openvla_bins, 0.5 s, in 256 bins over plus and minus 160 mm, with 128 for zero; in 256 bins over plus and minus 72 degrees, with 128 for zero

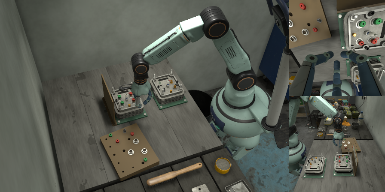R -17 33 1535, 1 69 73, 31 -69 65, 22, tips 0 -19 147, 17 10 147, -16 9 147. Base. Camera 1287, 1 -69 -73

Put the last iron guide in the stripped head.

72 191 109 128 121 121 39 128 128 128 128 128 128 128 128 128 128 128 128
